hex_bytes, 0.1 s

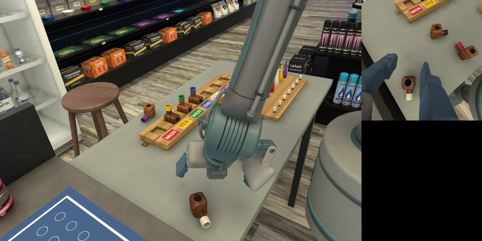R 27 459 474, -14 84 53, 99 13 5, 55. Base. Camera 559, -4 55 84, 100 8 0

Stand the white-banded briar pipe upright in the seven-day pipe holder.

7917F67C882B87D73F636800800800
